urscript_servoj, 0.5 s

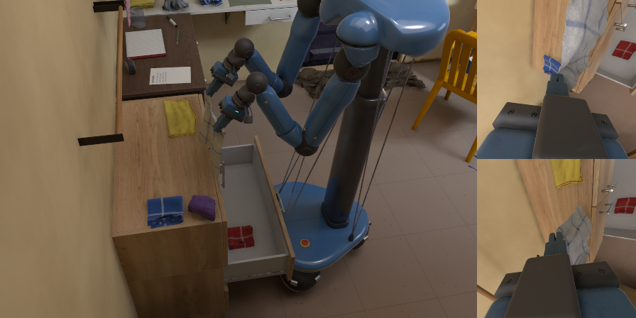R joints -24 13 136 -15 -113 105, 499 -81 1081, 60 2 -80, -80 1 -60, 2. L joints -16 10 139 -9 -112 -80, 500 133 1082, 61 -1 -79, -79 -1 -61, 1. Torso joints 691. Base. Camera 643 1333 2124, -13 -70 -71, -98 17 1
servoj([-0.4275, 0.2185, 2.3660, -0.2537, -1.9665, 1.8303]) # right
rq_move(250) # right
servoj([-0.2715, 0.1801, 2.4255, -0.1633, -1.9621, -1.4016]) # left
rq_move(251) # left
set_torso([0.691])
set_base([0.000, 0.000, 0.0000])

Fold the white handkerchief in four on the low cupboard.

servoj([-0.4753, 0.1181, 2.4531, -0.2801, -1.9486, 1.8653]) # right
rq_move(242) # right
servoj([-0.3035, 0.0846, 2.5116, -0.1809, -1.9570, -1.3809]) # left
rq_move(250) # left
